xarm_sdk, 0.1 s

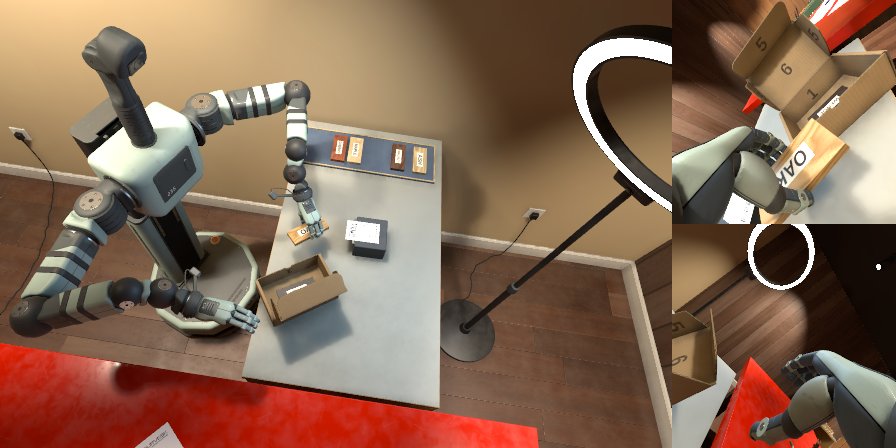R 553 -251 1160, 56 15 -81, 78 21 58, 66, tips 12 0 105, 17 79 105, 4 78 105, -10 79 102. L 500 142 977, 9 -7 -99, -88 46 -11, 50, tips 13 -7 105, 18 -70 105, 3 -70 105, -11 -70 102. Base. Camera 839 -439 2179, -20 47 -86, 86 50 7
right.set_servo_cartesian([552.8, -250.7, 1159.8, 144.3, 0.2, 104.9])
right.set_gripper_position(698)
right.move_thumb(12.4, -0.3, 104.6)
right.move_index(17.5, 78.7, 104.9)
right.move_middle(3.5, 78.3, 105.2)
right.move_ring(-10.4, 78.7, 102.1)
left.set_servo_cartesian([500.2, 142.1, 977.2, -173.5, -1.2, -117.5])
left.set_gripper_position(528)
left.move_thumb(12.8, -7.3, 104.6)
left.move_index(17.8, -69.8, 105.3)
left.move_middle(3.3, -70.2, 105.3)
left.move_ring(-10.6, -70.2, 102.2)
base.move(0.0, 0.0, 0.0)

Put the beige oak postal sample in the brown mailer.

right.set_servo_cartesian([552.8, -250.8, 1159.6, 144.3, 0.2, 104.9])
right.set_gripper_position(695)
right.move_thumb(12.4, 0.1, 104.6)
right.move_index(17.4, 78.9, 104.9)
right.move_middle(3.6, 77.8, 105.2)
right.move_ring(-10.4, 78.4, 102.0)
left.set_servo_cartesian([499.6, 80.3, 978.4, -172.6, -0.4, -123.5])
left.set_gripper_position(371)
left.move_thumb(12.9, -25.4, 102.6)
left.move_index(17.7, -59.1, 104.4)
left.move_middle(3.4, -65.1, 104.3)
left.move_ring(-10.5, -67.6, 102.2)
base.move(-0.1, -0.1, 0.0)
